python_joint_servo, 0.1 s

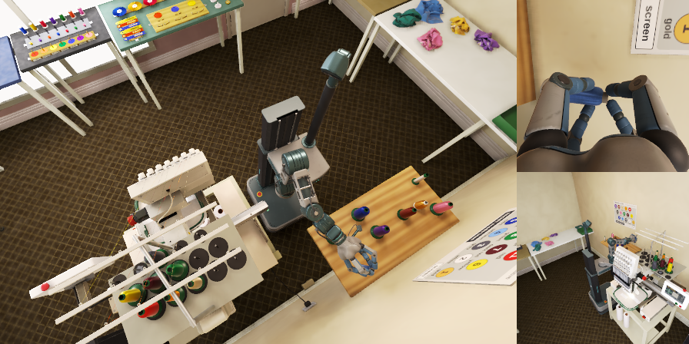R joints 54 -46 -7 123 -28 -13 33, 672 -50 250, 93 33 -17, 35 -62 70, 36, tips 0 -32 157, 20 0 153, 0 22 154, -34 0 158. Torso joints 591. Base. Camera 480 -475 1338, -33 18 -93, 45 89 1
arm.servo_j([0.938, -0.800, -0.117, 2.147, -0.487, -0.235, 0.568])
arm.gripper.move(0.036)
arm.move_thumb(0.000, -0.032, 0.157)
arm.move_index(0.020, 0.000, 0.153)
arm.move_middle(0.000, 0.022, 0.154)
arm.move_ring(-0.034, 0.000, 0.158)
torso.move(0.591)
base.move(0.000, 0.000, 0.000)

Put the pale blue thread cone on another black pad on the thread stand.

arm.servo_j([0.940, -0.799, -0.122, 2.146, -0.486, -0.230, 0.571])
arm.gripper.move(0.021)
arm.move_thumb(0.000, -0.023, 0.154)
arm.move_index(0.018, -0.001, 0.152)
arm.move_middle(-0.002, 0.021, 0.153)
arm.move_ring(-0.016, -0.001, 0.151)
